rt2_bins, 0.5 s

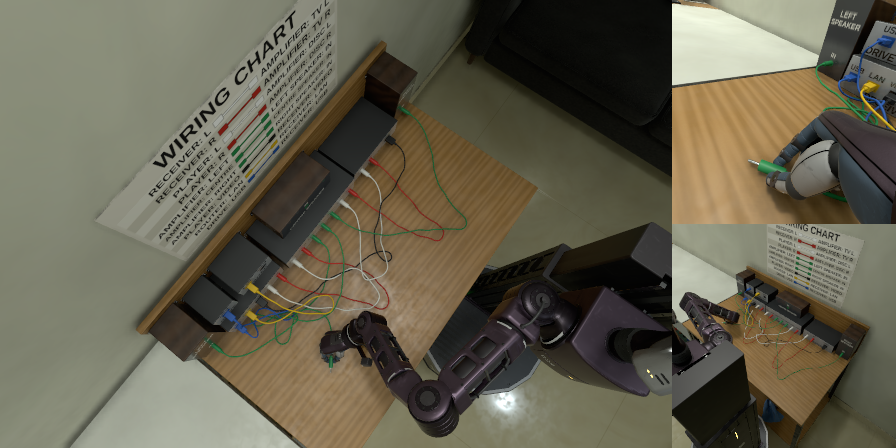R 447 -429 12, 41 28 -87, 56 -83 0, 0, tips 13 30 105, 14 49 107, 6 37 60, -8 34 53, -18 33 48. Base. Camera 369 -467 1240, -19 -15 -97, -61 79 0

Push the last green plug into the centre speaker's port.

0 129 128 147 128 128 128 255 127 120 131 126 136 131 128 128 124 128 128 126 128 128 126 128 128 128
